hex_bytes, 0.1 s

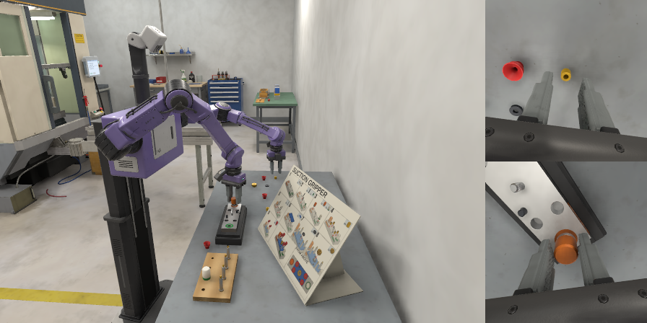R -48 602 1200, 0 100 0, -86 0 52, 33. L 173 642 1622, 0 100 0, 99 0 17, 34. Base. Camera 689, -1 34 94, 100 2 0

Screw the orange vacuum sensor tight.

7FC8027FF7FF80455EA72800800800800800800A41800800800
